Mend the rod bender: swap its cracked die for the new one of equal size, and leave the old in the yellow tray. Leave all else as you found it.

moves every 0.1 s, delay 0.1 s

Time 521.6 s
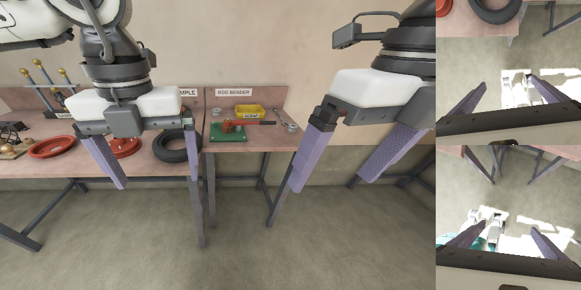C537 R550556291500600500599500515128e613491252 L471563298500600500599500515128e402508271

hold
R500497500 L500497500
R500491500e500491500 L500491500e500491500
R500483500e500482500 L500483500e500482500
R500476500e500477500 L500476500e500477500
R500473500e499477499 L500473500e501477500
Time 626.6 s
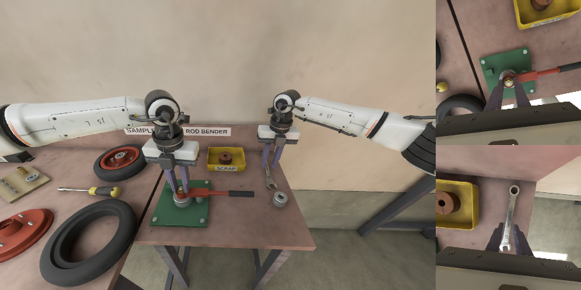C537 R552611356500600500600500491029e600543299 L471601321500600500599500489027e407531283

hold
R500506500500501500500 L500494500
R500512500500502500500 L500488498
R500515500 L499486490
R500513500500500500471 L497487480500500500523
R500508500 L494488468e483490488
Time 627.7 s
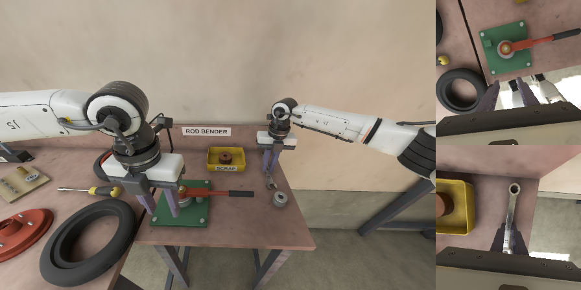C537 R552617356500600500599500490017e600546299 L466591290500600501599500489050e394524273

L496504471499500500500
L498506482
L499505492
L499502498
hold
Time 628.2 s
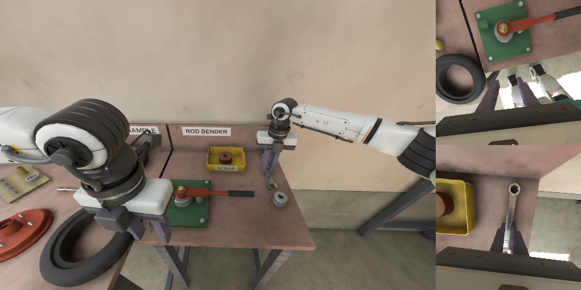C537 R552617356500600500599500490017e600546299 L465593284500600500599500489050e391524270

hold
R498492500
R494483499500501500500
R482477497500502500500
R469474495500504500500
R460475494500505500500
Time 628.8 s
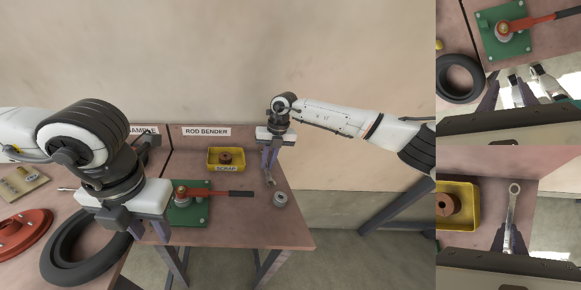C537 R546610355500600500599500488017e596542301 L465593284500600500599500489050e391524271

R456477494500505500500
R453480493500505500500
R452481493500506500500
R451484493500506500500e463488510
R451486493500506501500
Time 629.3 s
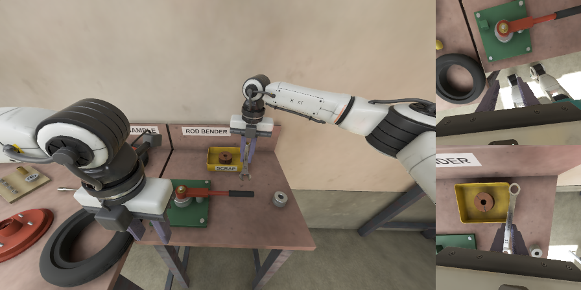C537 R522598352500600500597500477017e579537307 L465593284500600500599500489050e391524271

R450488493500506501500
R450490493500506501500
R449494492501506500500
R450498493501506500500
R455505494500505500500
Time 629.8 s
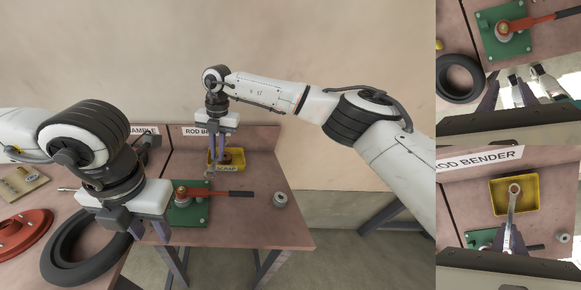C537 R491593347500600500594500465017e555534309 L465593284500600500599500489050e391524271

R462512495500504501500
R476516497
R489515498501501501500
R497510499
R499505498500500500500
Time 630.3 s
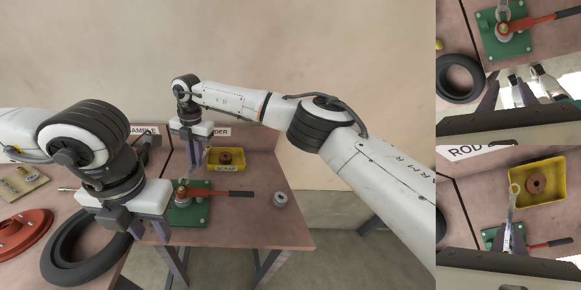C537 R480600346499600500592501461017e545537308 L465593284500600500599500489050e391524270

hold
hold
R501500500
hold
R500500500
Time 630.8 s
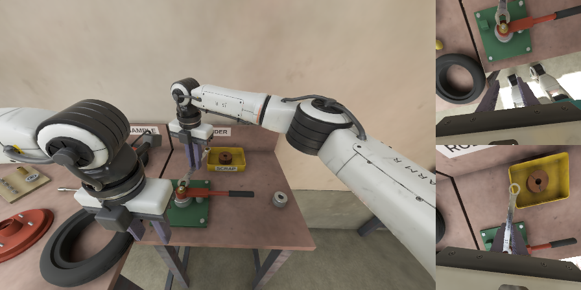C537 R480601345500600500592500461017e545538308 L465593284500600500599500489050e391525270

R499500499
R498500497
R498499494
R499499492
R500499493
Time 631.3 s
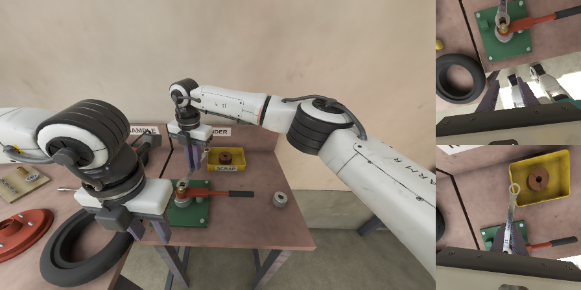C537 R479601343500600500592500461017e546537308 L465593284500600500599500489050e391525271

R500500493
R499500495
R499500496
hold
hold
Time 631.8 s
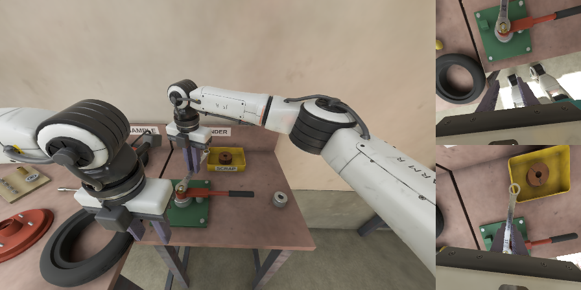C537 R479601341500600500592500461017e547537308 L465593284500600500599500489050e391525270

hold
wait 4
R502500499500504500500
R505500498500508500500
R507500497500511500500
R509500495500515500500
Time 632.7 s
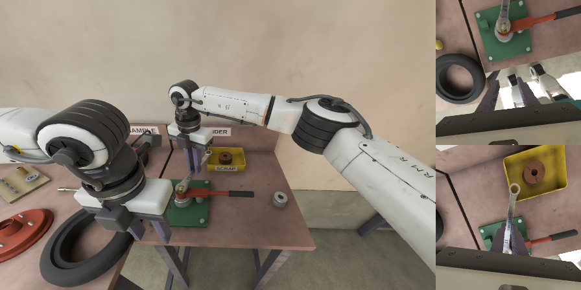C537 R481601340500600500588500453017e549537308 L465593284500600500599500489050e391524270

R510500494500517500500
R510500494499518500500
R510500493499518500500
R509500493500518500500
R507500493500515500500
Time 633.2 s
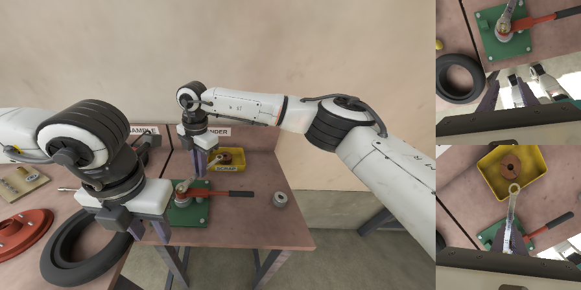C537 R486601336500600500571500429017e556537309 L465593284500600500599500489050e391525270

R505500495499511500500
R503500497499507500500
hold
hold
R500500500499501499500
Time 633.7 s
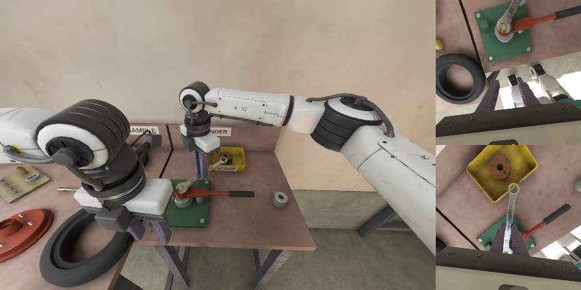C537 R487601335499600500566501425017e558537309 L465593284500600500599500489050e391524270

R499500502499498499500
R500500502499499500500
R502500504500500500500
R504500507
R506499510
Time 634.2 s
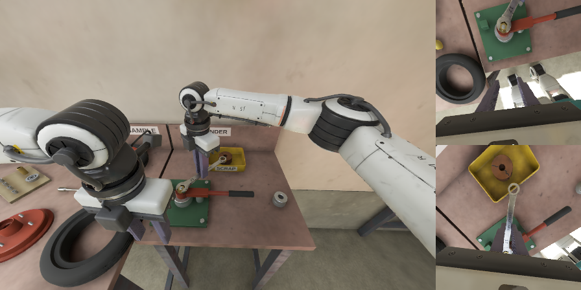C537 R487601338500600500567500426017e557537309 L465593284500600500599500489050e391524270

R506498511500499500500
R507497511
R509493508500498500500
R513489506500495500500
R525489506500491500500
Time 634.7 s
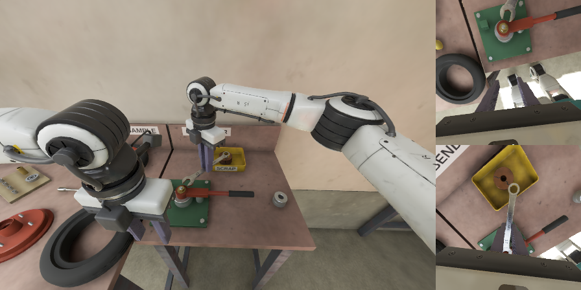C537 R492598342500600500570500429017e559536309 L465593284500600500599500489050e391524270

R538494508500488500500
R546500511500485500500
R550504512500484500500
R551508512500483499500
R550510512500483499500
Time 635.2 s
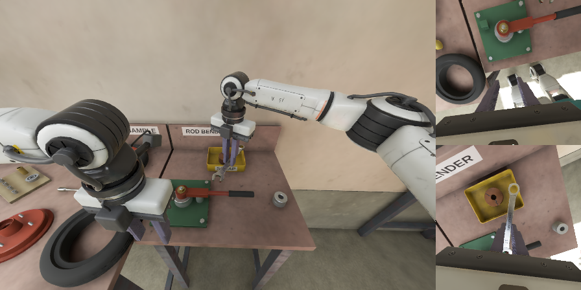C537 R516598348499600500587501451017e579537307 L465593284500600500599500489050e391525270

R549513511500484499500
R549514511500484500500
R548517511500484500500
R547520511500485499500e523506490
R540522510500487499500e519507491
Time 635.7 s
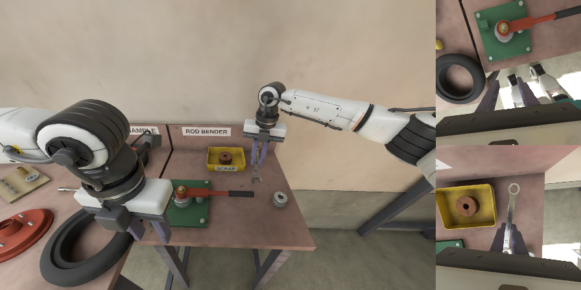C537 R545608355500600500598500482017e596541301 L465593284500600500599500489050e391524270

R531522508500490500500e515509493
R518521505500494500500e508508496
R507518502500497499500
R501510500
R500505499500500500512
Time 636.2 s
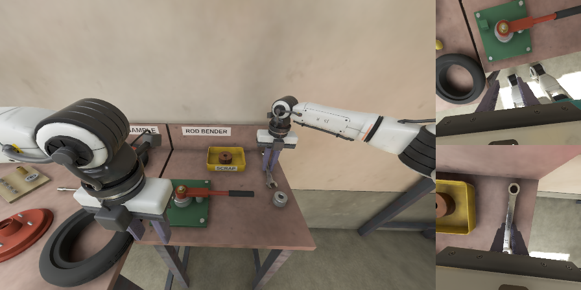C537 R552617356500600500599500490017e600545299 L465593284500600500599500489050e391524270

hold
hold
hold
hold
hold
R500493500500500500531
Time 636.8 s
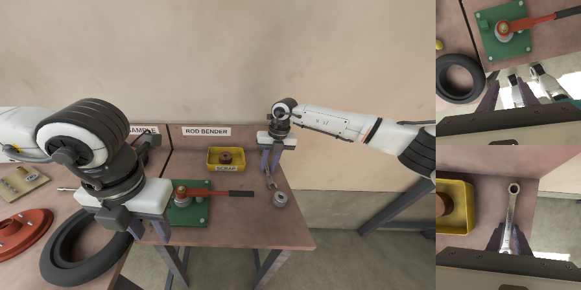C537 R552617356500600499599500490029e600545299 L465593284500600500599500489050e391524270

R500484500
R500473500
R500466500
R500463500
R500464500
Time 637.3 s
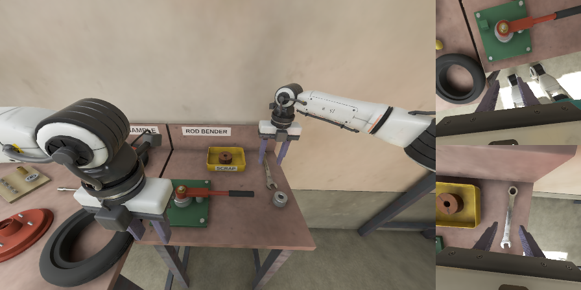C537 R552602356500600500599500490060e600540299 L465593284500600500599500489050e391524270

R500473500
R500482500
R500491500
hold
hold
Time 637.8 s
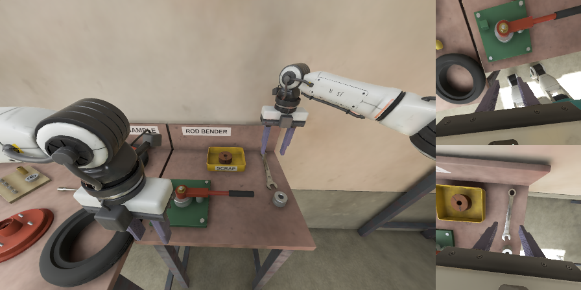C537 R552594356500600500599500490060e599536299 L465593284500600500599500489050e391524270

hold
hold
hold
hold
hold
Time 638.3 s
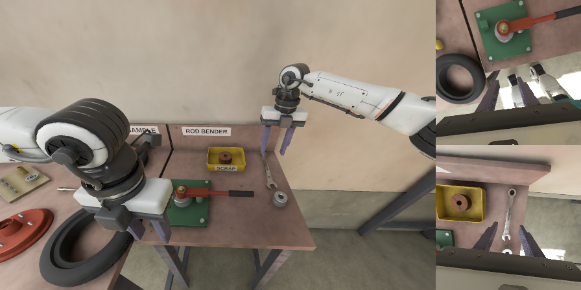C537 R552594356500600500599500490060e599536299 L465593284500600500599500489050e391524270

hold
hold
hold
hold
hold
